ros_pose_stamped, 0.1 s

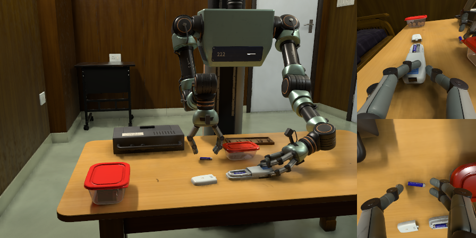R 479 -203 38, 4 2 -100, -1 100 2, 54, tips 0 -36 146, 12 35 147, -12 35 147. L 624 -36 22, 20 -92 -35, -98 -15 -17, 25, tips 0 26 144, 12 1 144, -12 -34 146. Base. Camera 1540 -407 420, -96 10 -24, 10 99 0
right_pose: {position: {x: 0.4791, y: -0.2027, z: 0.0379}, orientation: {x: -0.003, y: 1.000, z: 0.008, w: 0.019}}
right_gripper: {position: 0.0539}
right_thumb: {thumb_x: 0.0000, thumb_y: -0.0359, thumb_z: 0.1457}
right_index: {index_x: 0.0115, index_y: 0.0354, index_z: 0.1467}
right_middle: {middle_x: -0.0115, middle_y: 0.0349, middle_z: 0.1465}
left_pose: {position: {x: 0.6240, y: -0.0363, z: 0.0218}, orientation: {x: 0.590, y: -0.570, z: 0.474, w: 0.318}}
left_gripper: {position: 0.0253}
left_thumb: {thumb_x: 0.0000, thumb_y: 0.0259, thumb_z: 0.1439}
left_index: {index_x: 0.0115, index_y: 0.0011, index_z: 0.1439}
left_middle: {middle_x: -0.0115, middle_y: -0.0341, middle_z: 0.1463}
base: {forward: 0.0000, left: 0.0000, turn_left: 0.000}

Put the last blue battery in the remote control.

right_pose: {position: {x: 0.4797, y: -0.2028, z: 0.0281}, orientation: {x: -0.004, y: 1.000, z: 0.003, w: 0.002}}
right_gripper: {position: 0.0533}
right_thumb: {thumb_x: 0.0000, thumb_y: -0.0358, thumb_z: 0.1457}
right_index: {index_x: 0.0115, index_y: 0.0352, index_z: 0.1463}
right_middle: {middle_x: -0.0115, middle_y: 0.0346, middle_z: 0.1469}
left_pose: {position: {x: 0.6241, y: -0.0359, z: 0.0195}, orientation: {x: 0.592, y: -0.572, z: 0.471, w: 0.316}}
left_gripper: {position: 0.0103}
left_thumb: {thumb_x: 0.0000, thumb_y: 0.0017, thumb_z: 0.1338}
left_index: {index_x: 0.0115, index_y: -0.0037, index_z: 0.1468}
left_middle: {middle_x: -0.0115, middle_y: -0.0015, middle_z: 0.1347}
base: {forward: 0.0000, left: 0.0001, turn_left: 0.000}
